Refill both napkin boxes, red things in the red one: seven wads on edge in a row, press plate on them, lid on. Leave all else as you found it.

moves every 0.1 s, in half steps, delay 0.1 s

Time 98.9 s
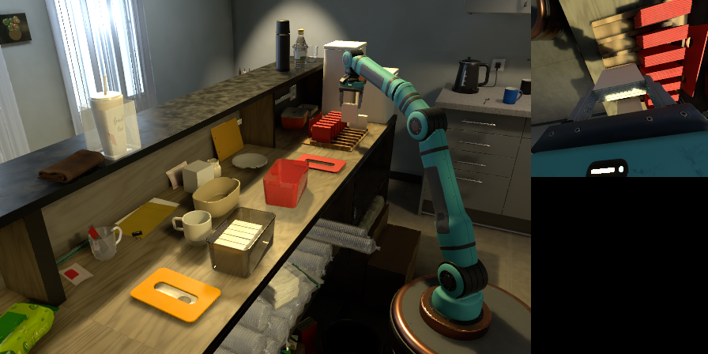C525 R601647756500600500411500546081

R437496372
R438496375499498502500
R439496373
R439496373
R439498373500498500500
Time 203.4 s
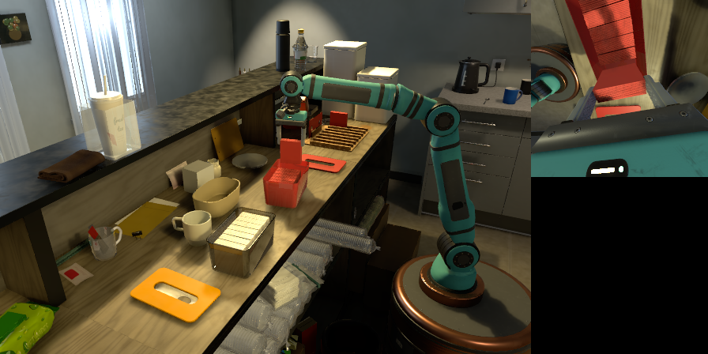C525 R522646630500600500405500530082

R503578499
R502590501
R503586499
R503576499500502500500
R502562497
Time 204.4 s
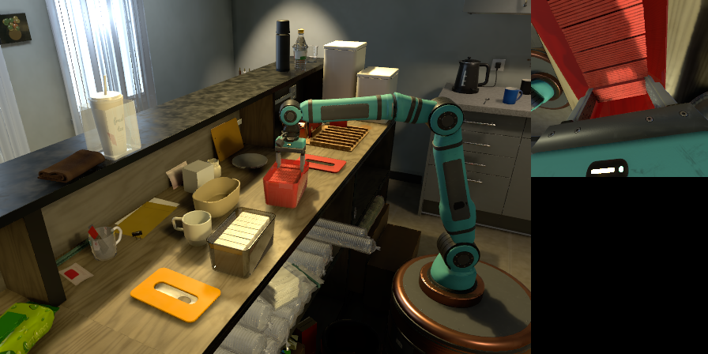C525 R521674629500600500405500531082

hold
hold
hold
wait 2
R503470499
R503444502
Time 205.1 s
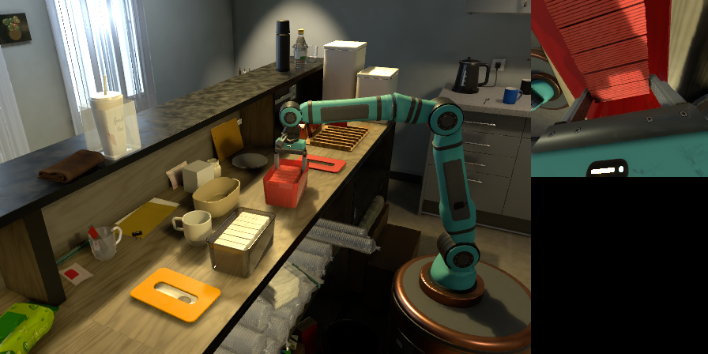C525 R521674629500600500405500531097

R508426513
R516432530
R527454562
R540476590500502500505
R551490613500504500500
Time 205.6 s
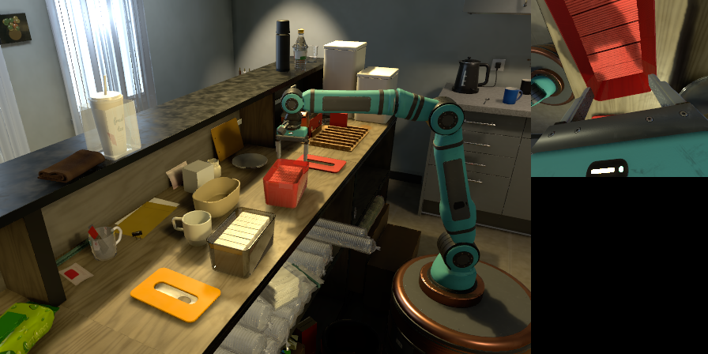C525 R524662635500600500405500531099

R556496623
R558496627500504500500
R557498629
R557498629500504500500
R557498629502504501500
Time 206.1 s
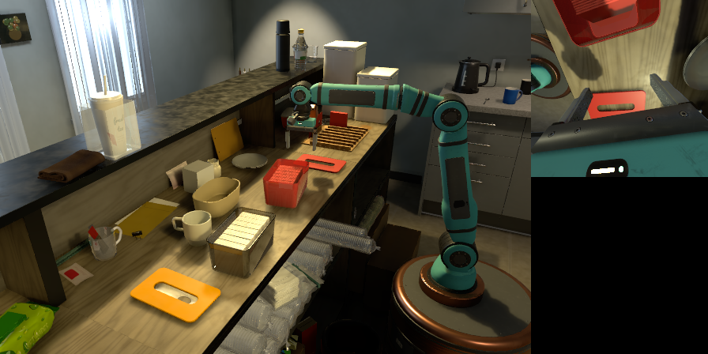C525 R535662661500600499406500533102

R557496629
R557496629503504499500
R557498629
R558498627501504498500
R558498627500504500500
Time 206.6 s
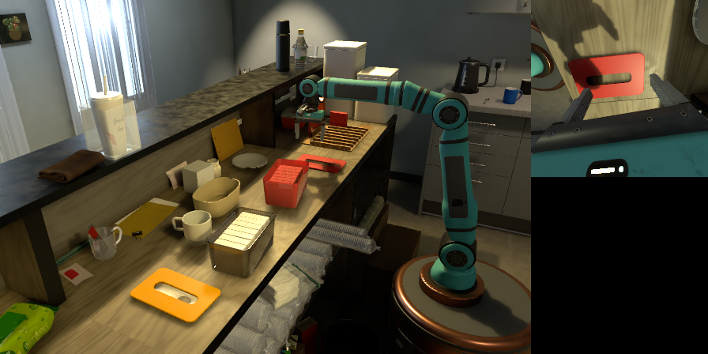C525 R546662689500600500406500535102

R558498627
R555498628502504501500
R555498628503504499500
R555498628503504499500
R555498628501504498500
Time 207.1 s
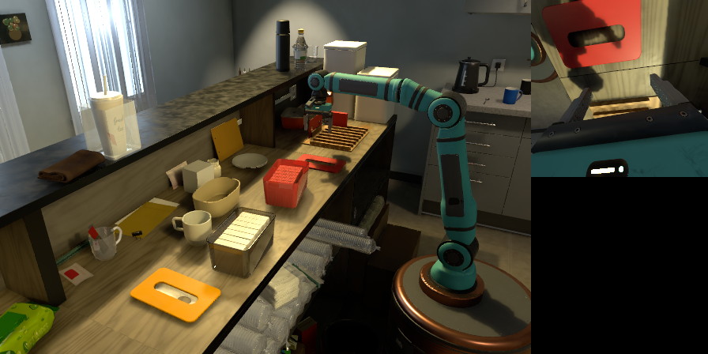C525 R558662716500600499408500538102

R555498628
R555498628501504498500
R557498626503504499500
R555496625
R555496625502504501500
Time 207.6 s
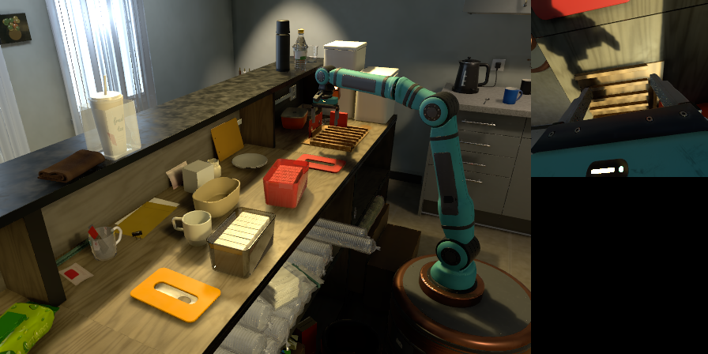C525 R570662744500600500409500541102

R555498625500504500500
R557500626500504500500
R555498625501504498500
R555496625
R555496625503504499500
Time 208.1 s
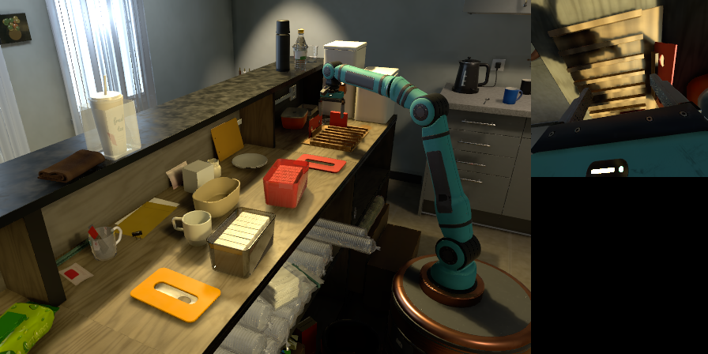C525 R581662771500600499410500543102

R555498625502504501500
R555498625
R554498622500504500500
R552498616
R542498594501504498500
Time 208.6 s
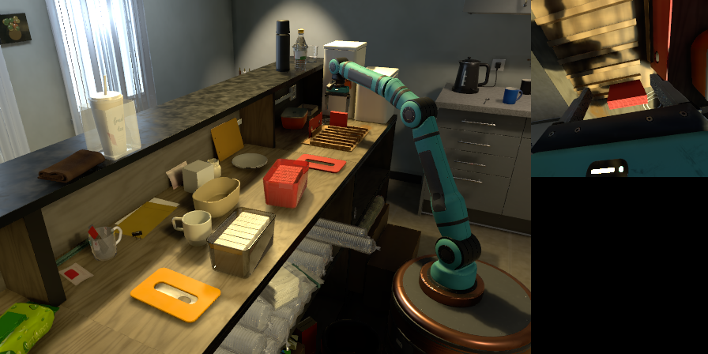C525 R592662798499600499411500545102

R533496569
R518496537
hold
hold
hold
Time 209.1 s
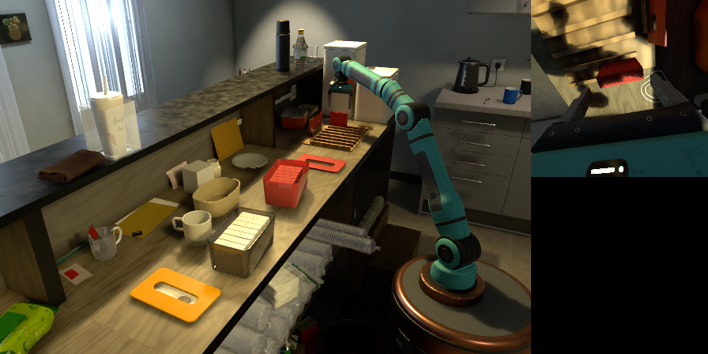C525 R598662810500600500411500546102

hold
hold
hold
R499496494
R498496492
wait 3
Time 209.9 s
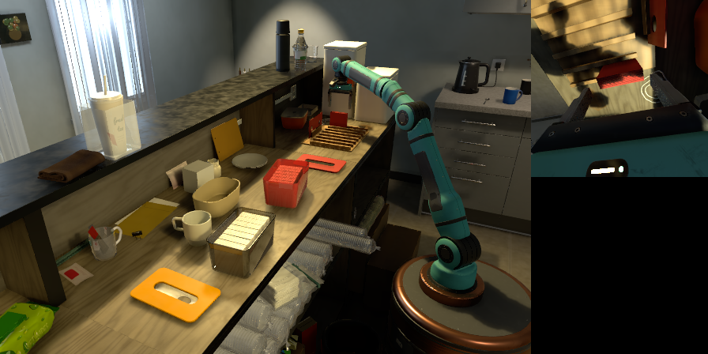C525 R597662809500600500411500546102

R501516498
R499536497
R501548496
R501546496
R502538497
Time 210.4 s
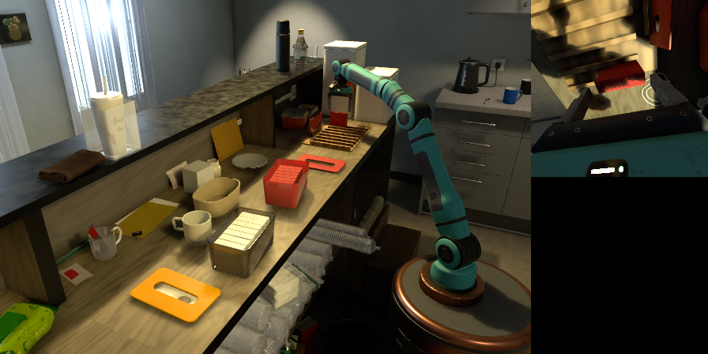C525 R597667809500600500411500546102

R501530498
R501518498
hold
hold
R502496497500500500483
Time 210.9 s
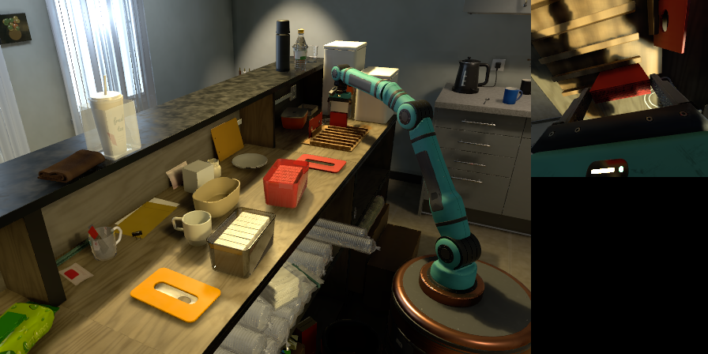C525 R597674809500600500411500546102

hold
hold
hold
R499498497
hold
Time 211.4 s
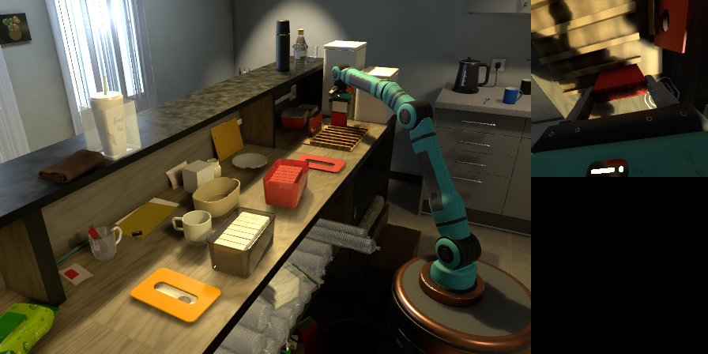C525 R597673809500600500411500546085

hold
R499498497500500500497
R501496498500500500496
R501496498500500500509
R501496498500500500497
R501482496
R501454496
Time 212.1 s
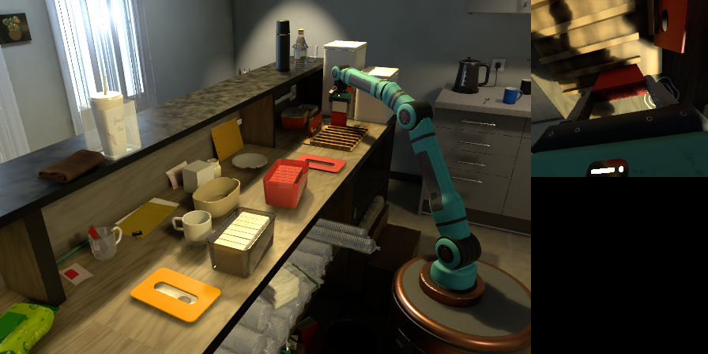C525 R597673809500600500411500546084

R498426492
R492410483
R481412460
R465422430
R453430402
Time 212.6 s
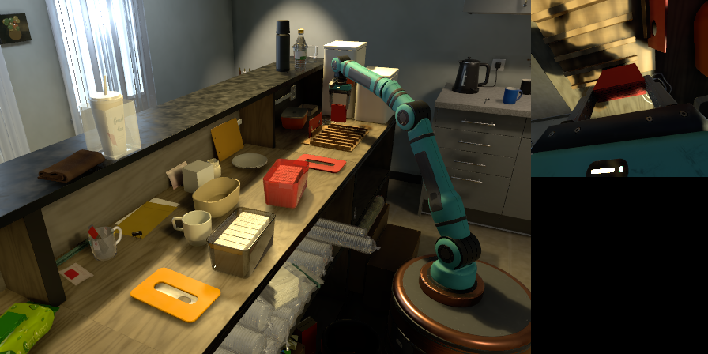C525 R596661807500600500411500546082

R444434387
R442444380
R442456376500498500500
R444472369
R445484365500496500500
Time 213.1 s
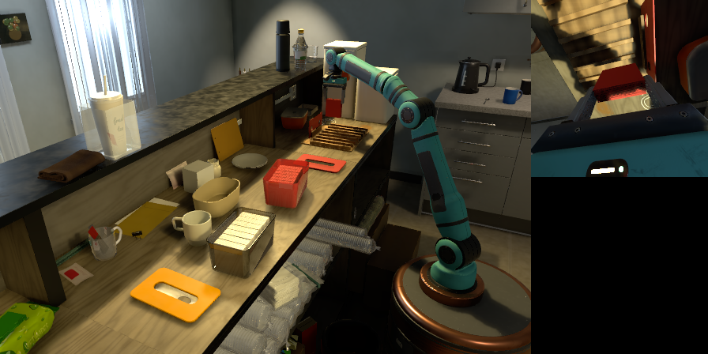C525 R585648785501600500411500546082

R446492363499496502500
R445496365499494502500
R446496366
R447496365500494500500
R446496363
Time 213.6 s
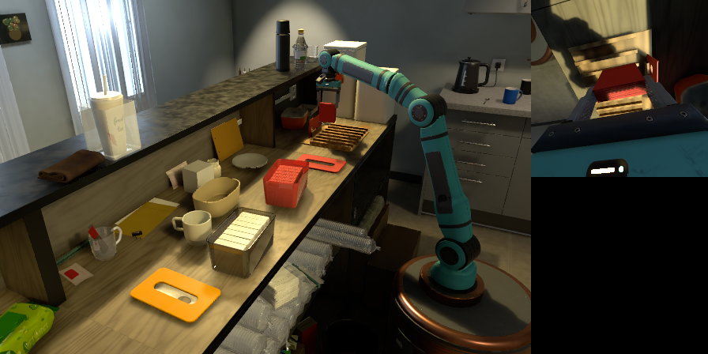C525 R573646757500600500410500543082

R446498363500496500500
R446498363499496502500
R447496365499494502500
R447496365
R446496366500496500500
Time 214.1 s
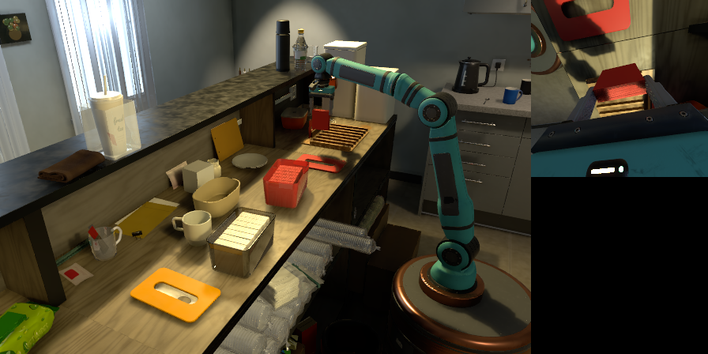C525 R561647728500600500409500541082

R445498365500496500500
R445496365500494500500
R446496363
R447498365499494502500
R447498365
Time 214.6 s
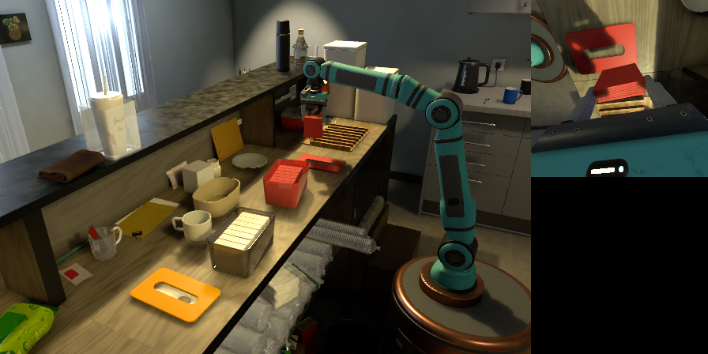C525 R549646700501600501407500537082

R448498367499496502500
R446496366499496502500
R446498366499494502500
R446496366
R446498366498496499500
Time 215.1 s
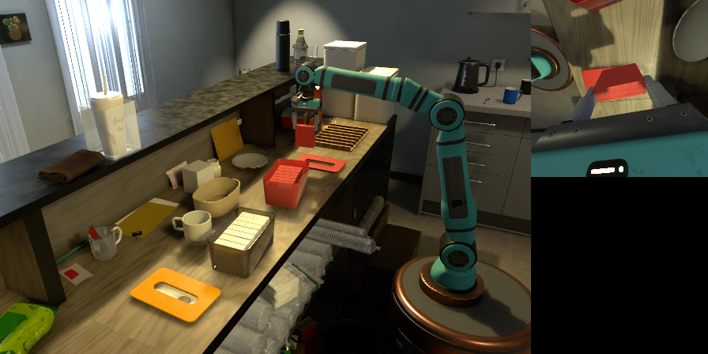C525 R538646671500600501406500534082

R447498369498496499500
R448498370498496499500
R455496385499496502500
R465496410499496502500
R476498443
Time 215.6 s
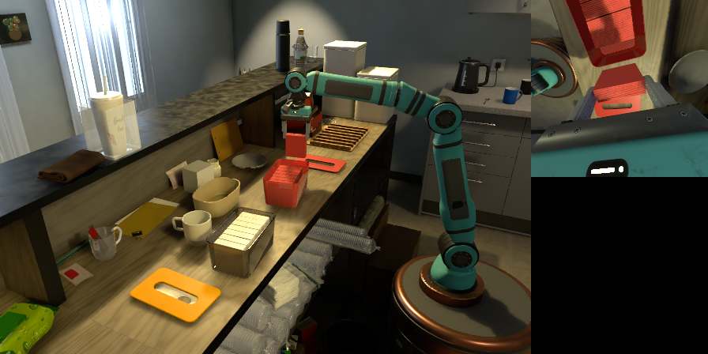C525 R527646644501600501405500531082

R490498472
hold
hold
hold
hold
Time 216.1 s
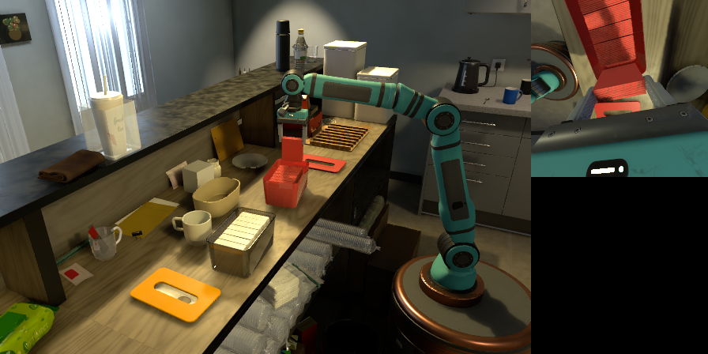C525 R523646636500600500405500530082

R502498501
hold
R504498505
hold
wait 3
R503522502
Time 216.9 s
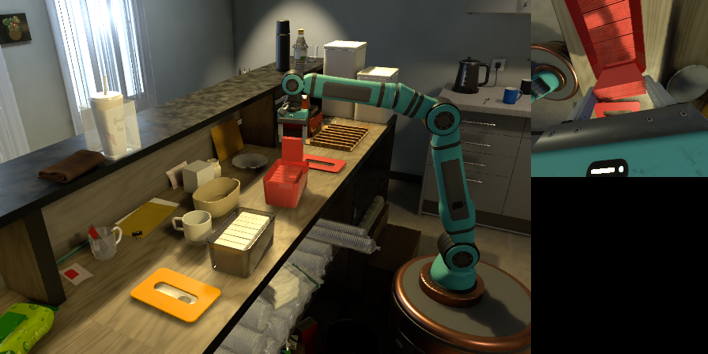C525 R523647637500600500405500530082

R503548502
R503576502
R503588499
R503588499
R501578498
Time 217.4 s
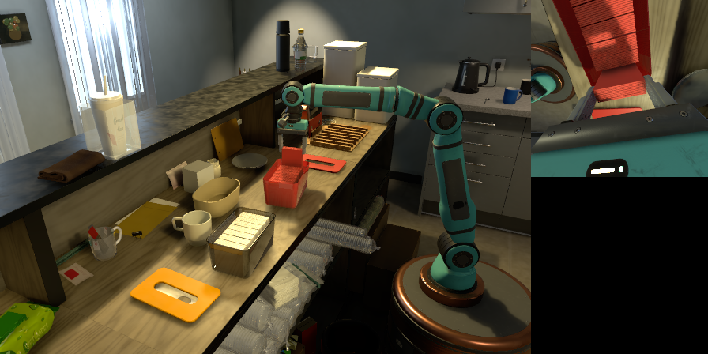C525 R523659637500600500405500530082

R501562498
R501552496
R502542494
R502534494
R501518496
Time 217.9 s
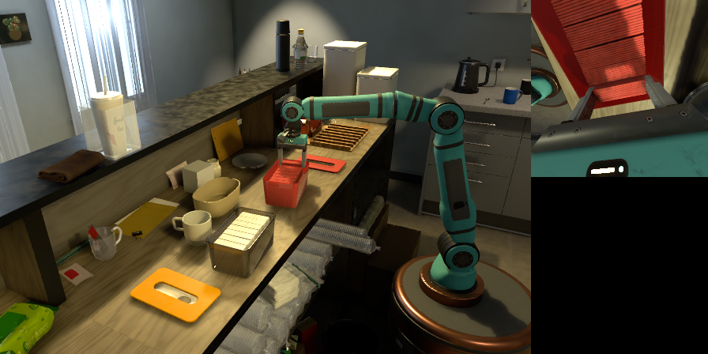C525 R523673636500600500405500530082

R501508498500500500515
hold
hold
hold
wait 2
R503468502
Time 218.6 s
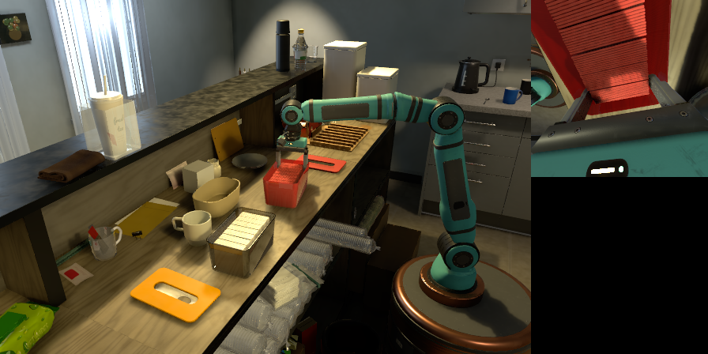C525 R523675635500600500405500530097

R504440505
R509422516
R515430535
R526452569500502500500
R537472598500504500500
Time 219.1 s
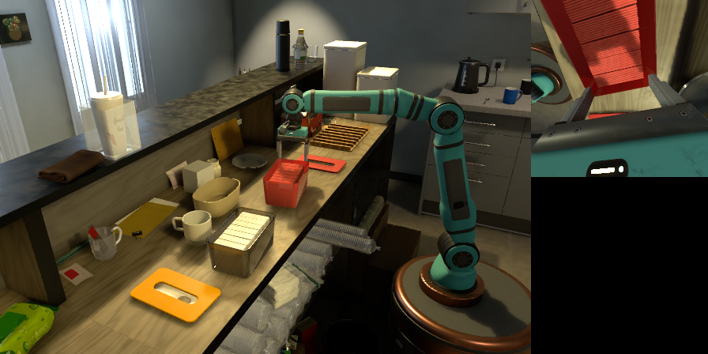C525 R524663639500600500405500530097

R547484622500506500500
R550490632500506500460
R551490634500504500460
R550490636500504500460
R550490636502504501460
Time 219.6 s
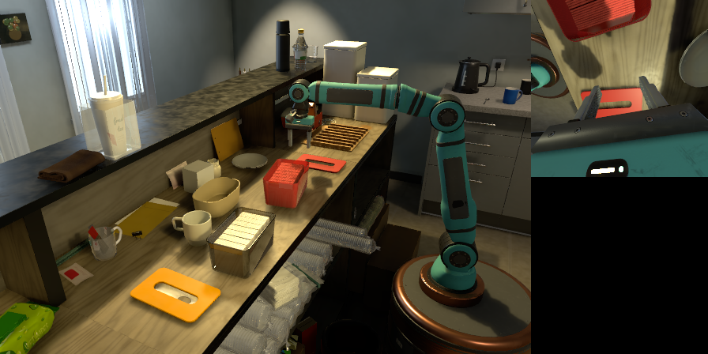C525 R533661664500600499406500533056

R551490637502506501475
R551492634
R551492634501504498500
R551492634501504498500
R550492636501506498500
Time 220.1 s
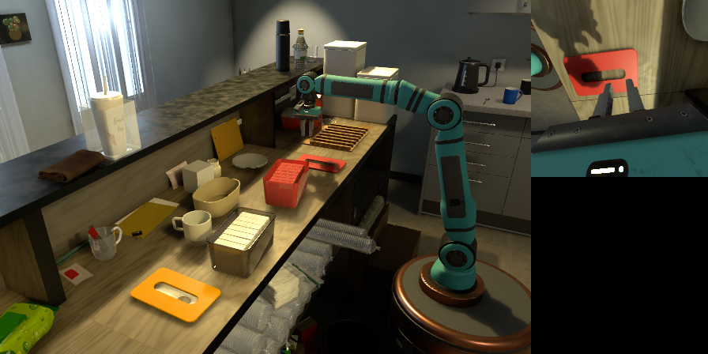C525 R543659693500600499407500536023

R550490636
R548490635502506501500
R549492633
R549490633502506501500
R551492634
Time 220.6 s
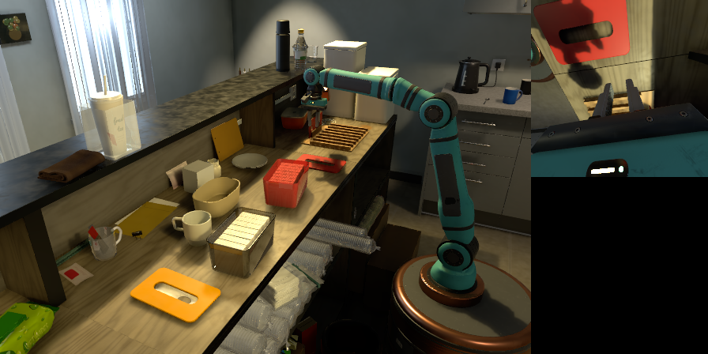C525 R554658722499600499408500540023

R549492633501504498500
R549492633501504498500
R549492633501506498500
R549492633
R550490632502504501500
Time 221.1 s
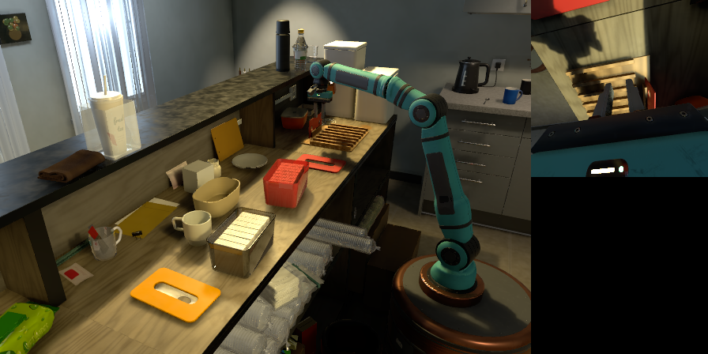C525 R564656751500600499410500543023

R547490629502504501500
R546490624503506499500
R538492601
R528494572
R517496539
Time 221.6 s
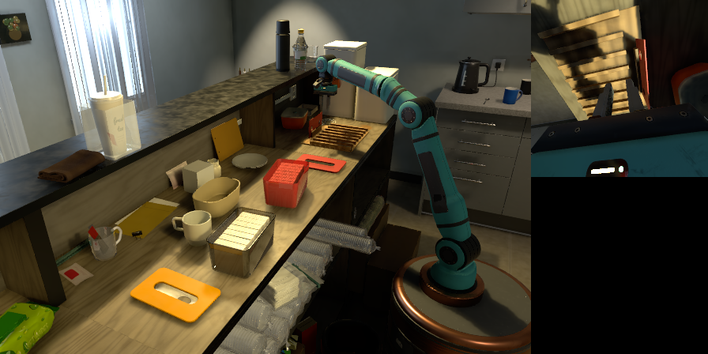C525 R573655777500600500411500546023

hold
R503498502500500500500
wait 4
R501496496
R499494494
hold
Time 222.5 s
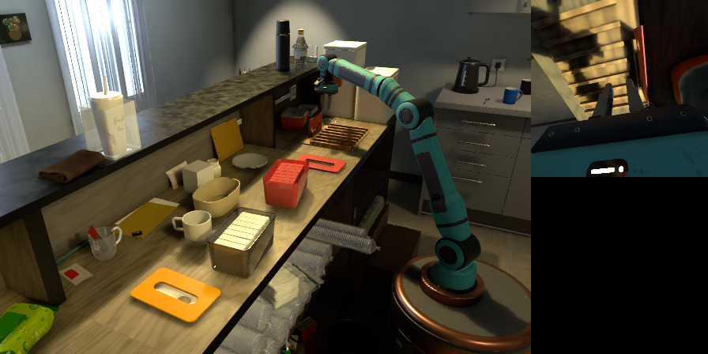C525 R574655781500600500411500546023

R499496494
hold
hold
R502496497
R497498501
R483508515
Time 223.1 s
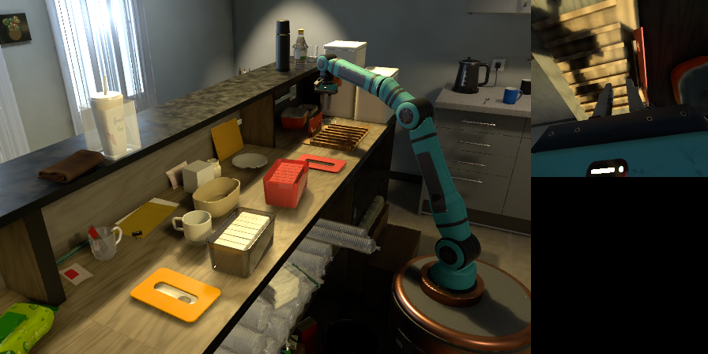C525 R574655780500600500411500546023

R467518531
R451530544
R448536547
R458536537
R474536524
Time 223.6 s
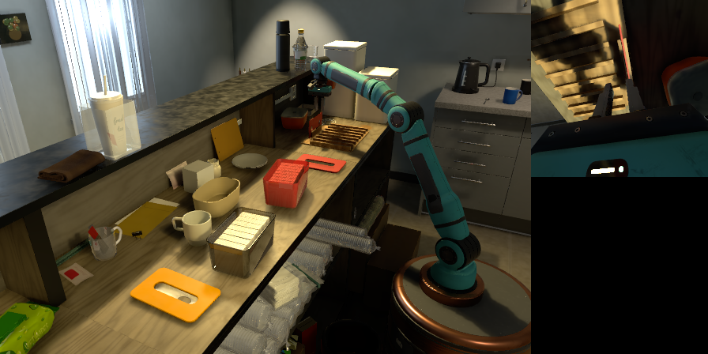C525 R566660788500600500411500546023

R488538511
R496538502
R498536499
R499526497
R499514497
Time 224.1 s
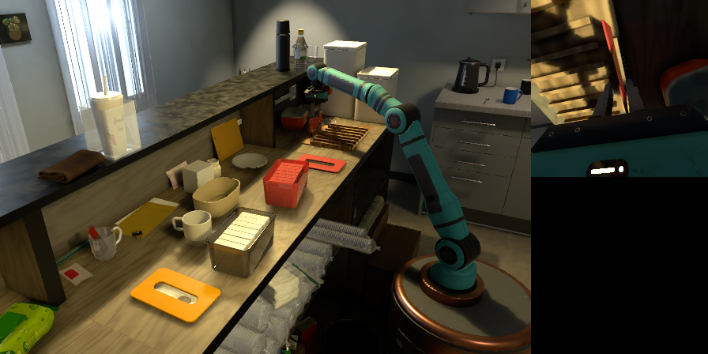C525 R563669790500600500411500546023

hold
hold
R502498497500500500476
hold
hold
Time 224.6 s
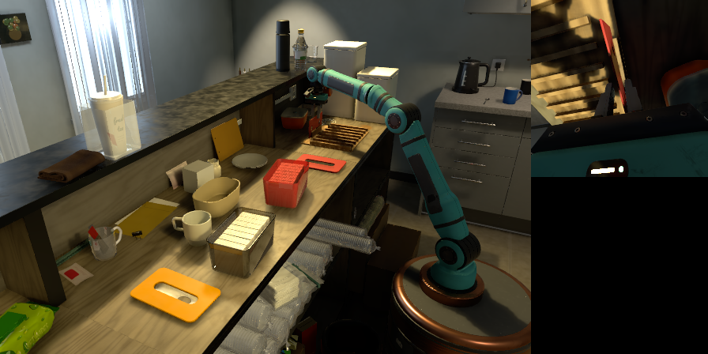C525 R563670790500600500411500546008

hold
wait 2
R499468497
R501436496
R500404490
R496390481
